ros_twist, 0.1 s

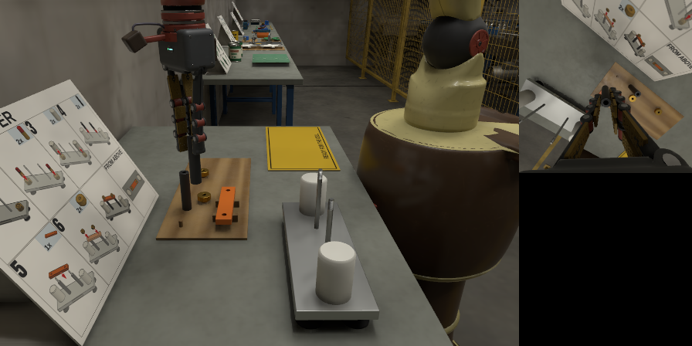R 627 72 192, -1 0 -100, 34 -94 0, 18. Camera 731 699 410, -30 -86 -41, -94 33 0

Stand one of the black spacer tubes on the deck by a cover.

twist: {linear: {x: -0.125, y: 0.163, z: 0.107}, angular: {x: 0.02, y: 0.00, z: 0.35}}
gripper: {position: 0.010}
